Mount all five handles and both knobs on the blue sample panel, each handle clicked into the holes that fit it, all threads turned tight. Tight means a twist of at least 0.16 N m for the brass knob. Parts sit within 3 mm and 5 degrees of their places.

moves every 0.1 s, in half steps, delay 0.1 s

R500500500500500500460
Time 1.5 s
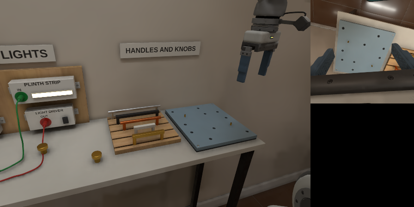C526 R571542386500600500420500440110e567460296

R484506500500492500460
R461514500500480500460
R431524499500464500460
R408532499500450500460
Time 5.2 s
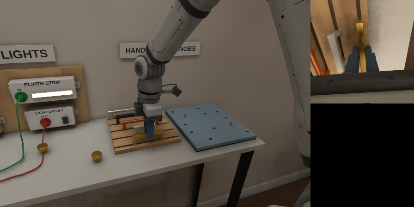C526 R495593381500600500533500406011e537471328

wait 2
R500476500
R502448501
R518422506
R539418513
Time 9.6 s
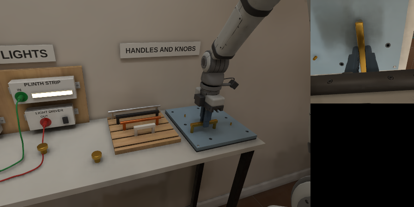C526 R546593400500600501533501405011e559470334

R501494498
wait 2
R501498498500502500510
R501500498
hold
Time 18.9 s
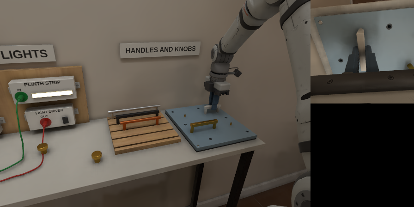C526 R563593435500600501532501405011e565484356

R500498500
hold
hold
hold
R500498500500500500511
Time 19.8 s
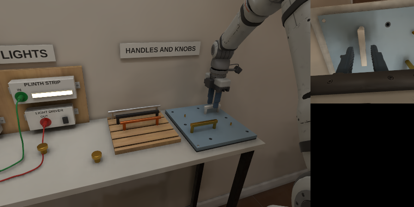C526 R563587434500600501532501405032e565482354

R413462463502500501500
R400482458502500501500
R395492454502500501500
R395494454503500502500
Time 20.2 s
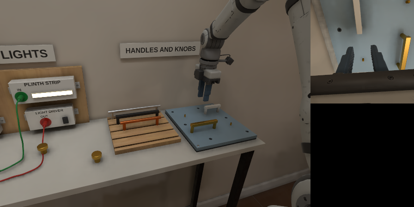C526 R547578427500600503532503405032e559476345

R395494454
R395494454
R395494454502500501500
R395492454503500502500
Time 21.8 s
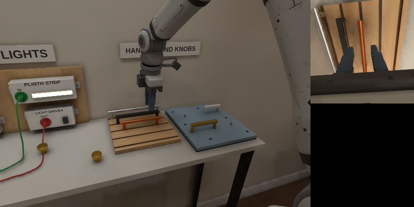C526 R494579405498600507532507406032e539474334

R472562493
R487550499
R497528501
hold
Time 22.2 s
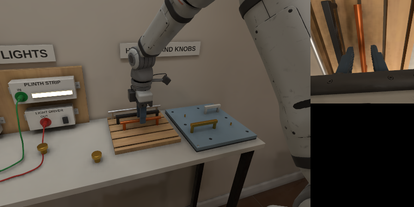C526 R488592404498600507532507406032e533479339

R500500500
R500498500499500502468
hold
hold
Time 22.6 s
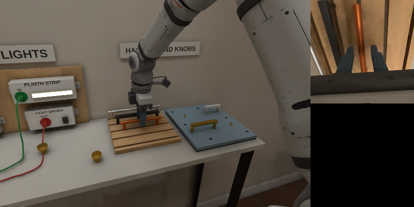C526 R488593404498600507532507406030e532479339

hold
hold
hold
hold
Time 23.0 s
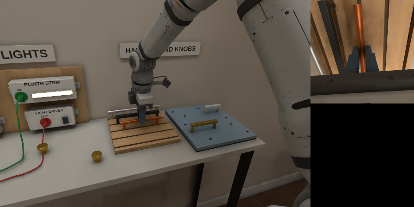C526 R488593404498600506532507406011e532479339

hold
R500476500
R503450502
R515422511
R532416521
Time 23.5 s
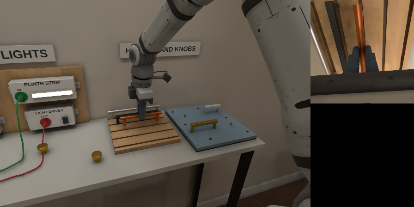C526 R488587404497600506532507406011e534478338

R556438540
R579470555
R589492566
R593498566
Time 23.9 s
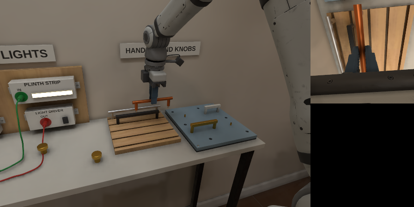C526 R501576413497600506532507406011e541474336

R592500565
R592500565
R592502565
R590504564
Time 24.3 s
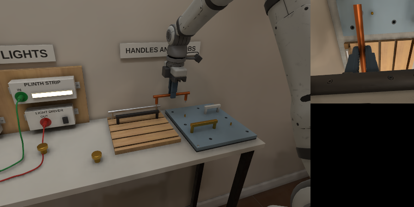C526 R519576427497600506532506406011e548477343

R580520558
R565542552
R538552534499500497500
R515546518
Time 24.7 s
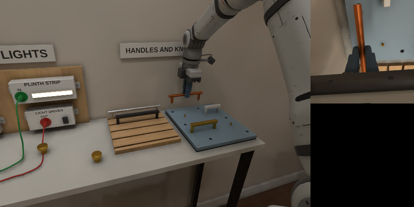C526 R535582439497600506532506406011e553482352

R501524505
R498508499
hold
hold
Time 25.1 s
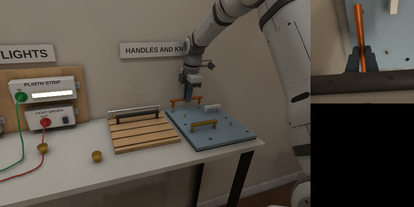C526 R535587440498600506532506406011e553485356

R500508500
R500516500
R500520500
R500516500
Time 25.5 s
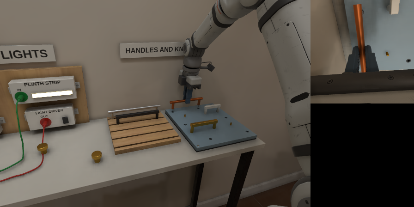C526 R535589440498600506532506406011e553486357

R501514498
R501514498
hold
R500502500
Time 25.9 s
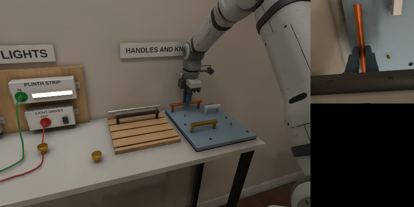C526 R535592440498600506532506406011e553487358

hold
hold
R500500500500500500511
hold
R500498500
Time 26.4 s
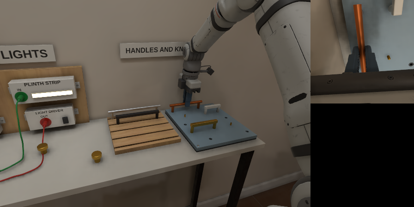C526 R535592440498600506532506406015e553487358

hold
R501490498
R501474498
R501470498500500500478
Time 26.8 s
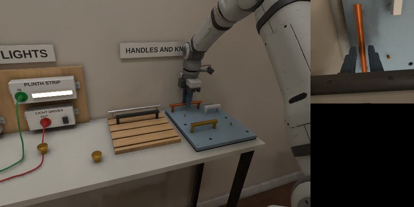C526 R535591440498600506532506405022e553487358

R500482500
hold
hold
hold
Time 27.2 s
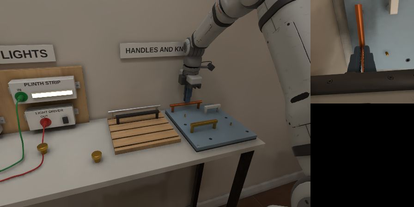C526 R535588440498600506532506405000e553485356

hold
R500506500
R500516500
R500522500
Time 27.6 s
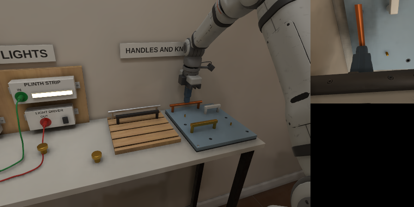C526 R535588440498600506532506406000e553485357

R501528498
R501532498
hold
R500520500
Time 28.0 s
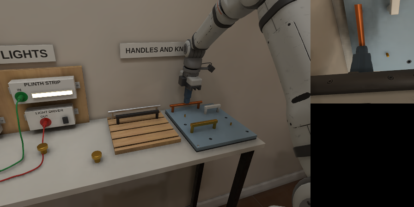C526 R535589440498600507532507406000e553486357

R500504500
R500494500
hold
hold
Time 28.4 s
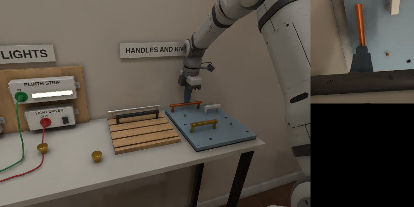C526 R535588440498600505532506405000e553486357

hold
hold
R499476497
R492456493500500500532
R467448481
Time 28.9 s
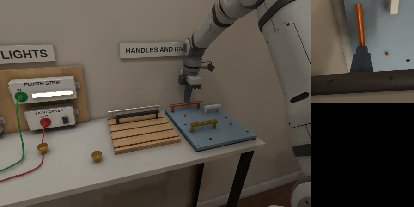C526 R535587440498600505532506405000e553485356

R437460465497500501500
R414476457496500500500
R407486453
R407490453497500498500
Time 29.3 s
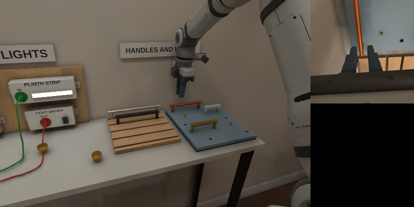C526 R524578433498600504532505405024e549481350

R407490453496500500500
R411490455496500500500
R418492459496500500500
R438494468
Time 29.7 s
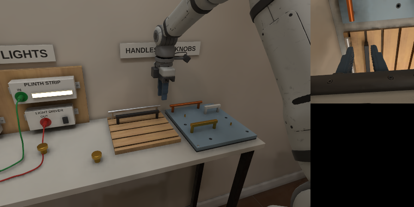C526 R505577424499600502532502405032e541480346

R459496478
R480498491
hold
R500500500
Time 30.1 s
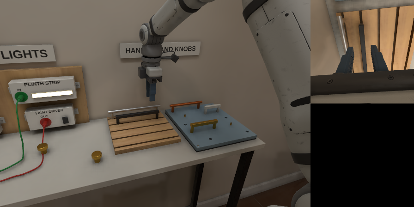C526 R496575419500600501532501405032e537480344

hold
R498500499
R487510495
R471524490
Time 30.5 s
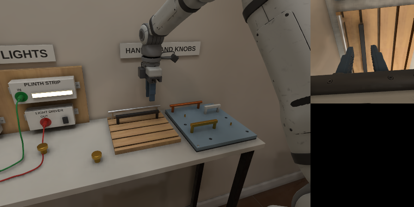C526 R496576419500600501532501405032e537480344

R455538485498498499500
R450548482
R458554485
R474554489
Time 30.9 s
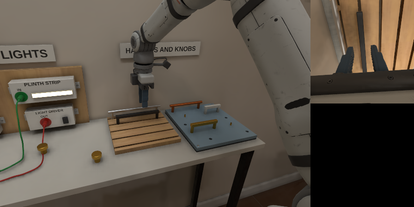C526 R488583416500600500533500406032e532483346

R489546496
R497534498
R498518499
R500506500
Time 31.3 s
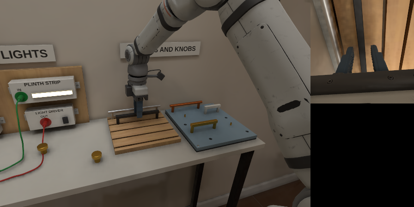C526 R484592415500600500533500406032e529487348

hold
R502500501500500500468
hold
hold
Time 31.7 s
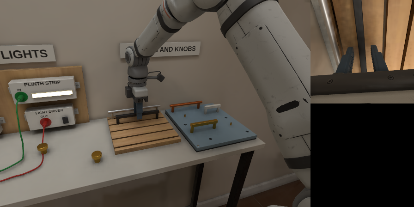C526 R484593415500600500533500406032e528487349

hold
hold
hold
hold
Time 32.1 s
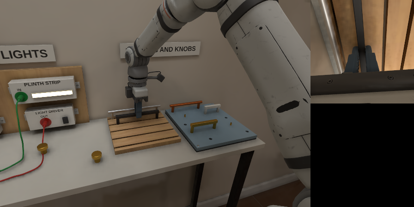C526 R484593415500600500533500406011e529487349

hold
R501472498
R504446498
R520420493
R544416489
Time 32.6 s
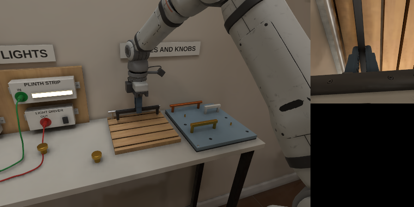C526 R485586414500600500533500406011e530485347

R574438481
R599472474
R612494471
R615498470
